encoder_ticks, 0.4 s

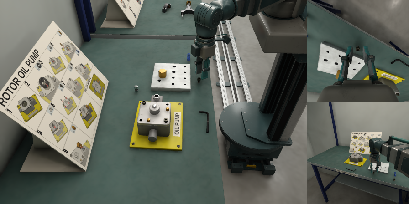R joints -47 92 37 37 0 -92 16, 417 388 907, 0 0 -100, -51 86 0, 28. Torso joints 627. Base. Camera 502 1197 1477, 10 -74 -67, -99 -10 -3
1518,3093,37,37,2049,1002,2231,28,627,0,0,2048

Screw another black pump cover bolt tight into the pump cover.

1517,3086,38,38,2049,1010,2449,28,627,0,0,2048
